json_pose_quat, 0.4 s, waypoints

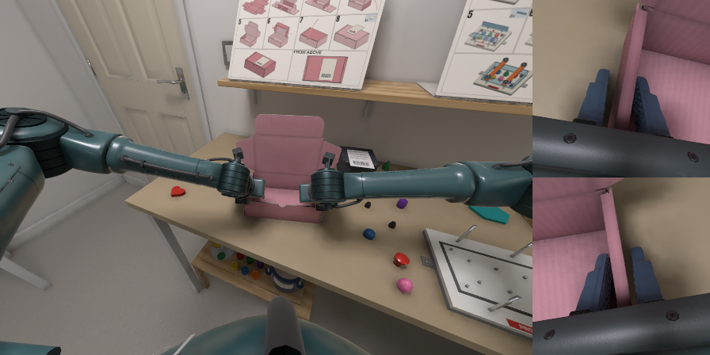R 522 -127 27, 65 -15 -74, -5 -99 15, 22. L 528 87 27, 65 -3 -76, -5 -100 -1, 25. Base. Camera 113 6 412, 79 5 -62, 7 -100 0
{"right": {"position": [0.522, -0.127, 0.027], "rotation": [0.081, 0.933, 0.001, 0.350], "gripper": 0.022}, "left": {"position": [0.528, 0.087, 0.027], "rotation": [0.006, 0.936, -0.026, 0.350], "gripper": 0.025}, "base": [0.000, 0.000, 0.000]}

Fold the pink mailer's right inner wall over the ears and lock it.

{"right": {"position": [0.523, -0.132, 0.016], "rotation": [0.117, 0.927, 0.009, 0.355], "gripper": 0.032}, "left": {"position": [0.528, 0.087, 0.022], "rotation": [0.008, 0.934, -0.027, 0.355]}}
